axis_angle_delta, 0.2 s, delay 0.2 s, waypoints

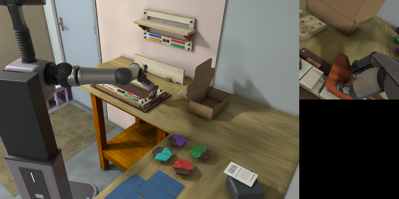R 409 -544 949, 34 -15 -93, -54 -84 -6, 9, tips 13 27 105, 18 48 106, 4 48 105, -11 47 102. Base. Camera -915 -743 1728, 84 14 -53, 17 -99 1

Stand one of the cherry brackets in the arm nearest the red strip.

position: 0.8 0.7 -0.4; rotation: -0.83 0.46 0.30 12.5; gripper: 0.0; thumb: 0.0 1.7 -0.5; index: -0.1 -1.1 -0.4; middle: -0.1 -0.4 -0.2; ring: 0.0 -0.3 -0.1
base: 0.0 0.0 0.0
